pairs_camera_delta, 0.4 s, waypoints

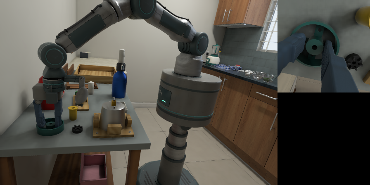R -302 115 605, -11 94 31, 96 2 27, 36. Base. Camera 1171, 12 -94 -31

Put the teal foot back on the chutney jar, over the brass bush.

position x=-1 y=+1 z=+0 grip=-14 | base forward=+0 left=+0 turn_left=+0.0
